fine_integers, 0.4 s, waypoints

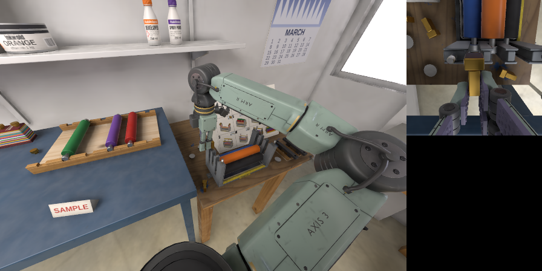R 606 -128 995, 0 0 -100, -99 -14 0, 10. Base. Head -15 39. Camera 238 -23 1356, 74 -21 -64, -27 -96 0
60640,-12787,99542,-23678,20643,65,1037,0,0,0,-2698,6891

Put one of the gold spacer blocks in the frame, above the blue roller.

60650,-12760,98573,-23494,20852,61,1,-4,6,1,-2698,6891
